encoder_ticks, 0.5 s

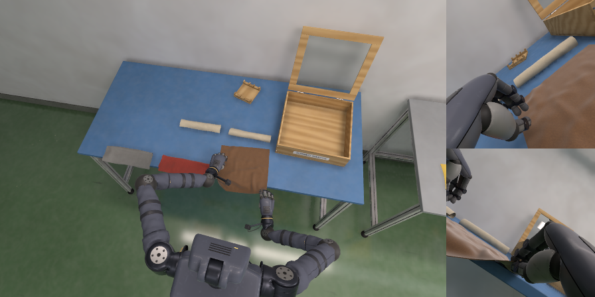R joints 47 42 -107 104 -65 -76 124, 524 -122 876, 85 17 -50, 49 10 86, 0, tips 15 41 125, 22 51 126, 4 48 126, -13 47 122, -27 48 109. L joints 84 34 -117 96 2 -49 110, 652 113 910, 43 -10 -90, -89 12 -44, 8, tips 15 -35 124, 21 -59 125, 4 -58 126, -13 -59 122, -28 -61 109. Torso joints 734. Base. Camera 4 -65 2341, 45 12 -88, 20 -98 -4
2586,2531,834,3227,1304,1187,3460,0,15,41,125,22,51,126,4,48,126,-13,47,122,-27,48,109,3004,2438,713,3143,2069,1495,3295,8,15,-35,124,21,-59,125,4,-58,126,-13,-59,122,-28,-61,109,734,0,0,2048

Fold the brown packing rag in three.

2585,2529,833,3224,1302,1187,3461,0,17,60,118,20,39,121,5,43,123,-13,47,122,-27,49,109,3062,2298,634,2872,2412,1711,3122,8,15,-35,124,21,-59,125,4,-59,126,-13,-59,122,-28,-61,109,736,0,0,2048
